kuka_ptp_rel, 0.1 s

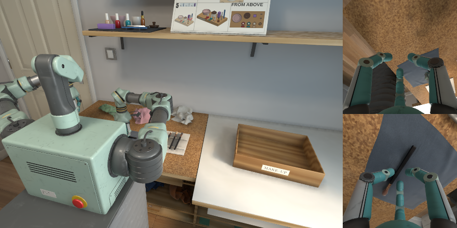R joints 91 -5 -96 74 -120 102 46, 493 109 32, 0 0 -100, -100 0 0, 29, tips 0 -23 146, 19 11 146, -19 11 147. L joints 100 65 -81 109 -129 134 -4, 429 370 171, 1 0 -100, 100 -1 1, 40, tips 0 28 147, 24 -14 146, -24 -14 146. Torso joints 267. Base. Camera -337 -390 666, 85 22 -47, 26 -97 1

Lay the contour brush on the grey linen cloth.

R: PTP_REL {A1 0.30, A2 0.29, A3 0.23, A4 0.33, A5 0.06, A6 0.37, A7 0.57}
R: GRIP(29.6)
